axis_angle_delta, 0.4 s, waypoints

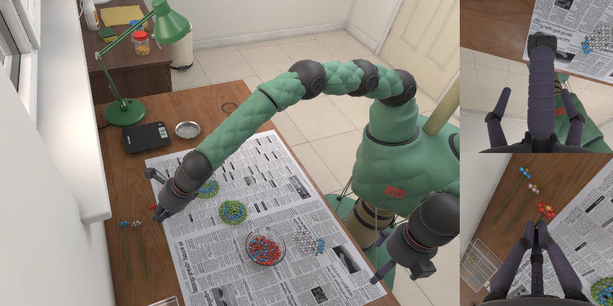R 629 -697 78, 25 -40 -88, -90 -42 -6, 8. L 554 -100 165, 0 0 -100, 0 -100 0, 102. Camera 1004 -364 881, -64 -23 -74, -40 92 6

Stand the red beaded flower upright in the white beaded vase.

right position: -5.8 1.0 12.3; rotation: -0.78 0.59 0.22 28.3; gripper: 0.0
left position: 0.0 0.0 0.0; rotation: -0.45 -0.89 -0.10 0.1
